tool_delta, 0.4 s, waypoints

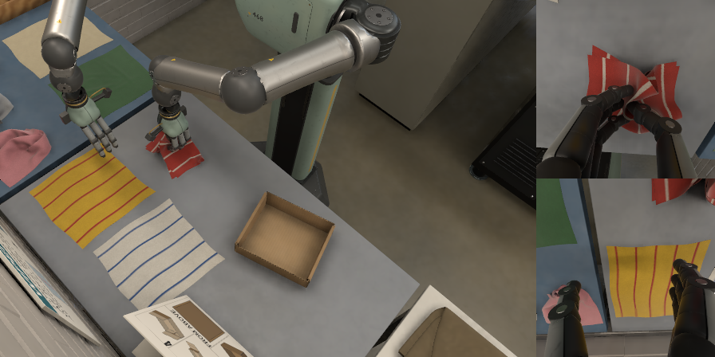R -429 1075 757, 0 100 -1, 76 -1 -65, 126, tips 0 -76 145, 23 74 146, 0 74 146, -23 74 147. L -195 1140 782, 0 100 -1, -74 1 67, 2, tips 0 11 145, 23 2 146, 0 -9 148, -23 3 144. Base. Camera 1202, 7 86 50, 100 -8 0

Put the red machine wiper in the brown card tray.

R500500500t500500500i500501500r500500500 L501498391499500499498t500486493i500506497m500512495r500501499 B500500500
